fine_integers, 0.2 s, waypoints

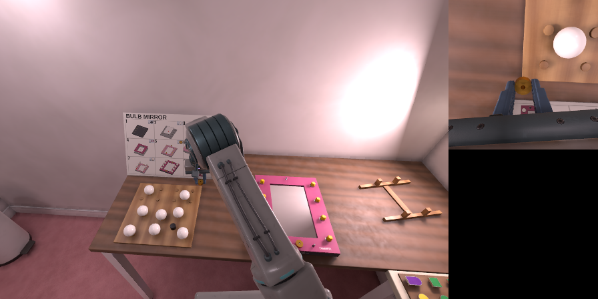R 616 239 53, 0 0 -100, -5 100 0, 24. Base. Camera 8 148 782, 75 -2 -67, -2 -100 0
61629,23915,5289,-799,31358,39,2444,0,0,0

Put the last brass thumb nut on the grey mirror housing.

61813,18727,5774,-526,31364,36,27,-2,0,3
